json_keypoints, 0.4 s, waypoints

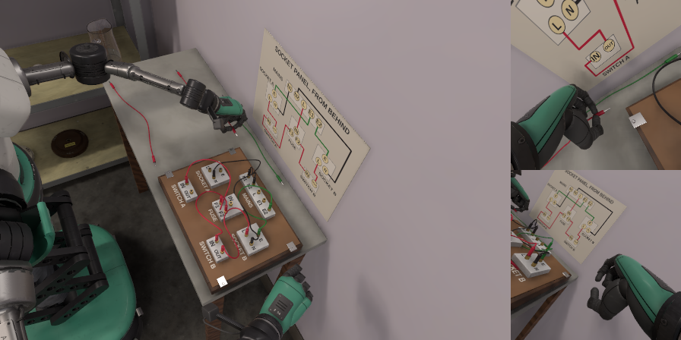R 568 -502 116, 52 24 -82, 74 34 58, 5, tips 18 32 106, 18 61 107, 7 44 74, -10 40 66, -22 39 60. L 687 3 48, 9 1 -100, -99 -5 -9, 0, tips 18 -37 105, 19 -54 107, 7 -45 63, -10 -43 56, -22 -41 51. Base. Camera 312 -644 900, 35 46 -82, 87 -48 10
{"right": {"points": [505.1, -531.0, 213.9, 558.4, -506.2, 108.5, 577.2, -497.6, 123.1], "thumb": [17.5, 32.4, 106.2], "index": [18.3, 61.3, 107.4], "middle": [6.6, 44.0, 74.2], "ring": [-9.5, 40.3, 66.5], "little": [-21.5, 38.9, 59.9]}, "left": {"points": [676.8, 1.3, 167.1, 677.5, 2.4, 46.7, 697.4, 3.3, 48.5], "thumb": [17.8, -36.8, 105.3], "index": [19.0, -54.1, 107.4], "middle": [6.7, -45.5, 62.6], "ring": [-10.5, -43.3, 55.5], "little": [-21.9, -41.4, 50.8]}, "base": [0.0, 0.0, 0.000]}

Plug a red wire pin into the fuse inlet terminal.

{"right": {"points": [505.1, -531.0, 213.8, 558.4, -506.2, 108.4, 577.2, -497.6, 123.0], "thumb": [17.6, 32.5, 106.5], "index": [18.3, 61.7, 107.8], "middle": [6.6, 44.0, 74.3], "ring": [-9.5, 40.3, 66.6], "little": [-21.4, 39.0, 59.9]}, "left": {"points": [634.9, -66.9, 234.9, 658.6, -41.1, 119.7, 676.9, -48.0, 123.6], "thumb": [18.8, -41.3, 103.2], "index": [20.1, -48.4, 104.2], "middle": [6.7, -45.6, 62.6], "ring": [-10.3, -42.8, 55.6], "little": [-21.5, -41.3, 50.9]}, "base": [-0.1, 0.0, 0.000]}
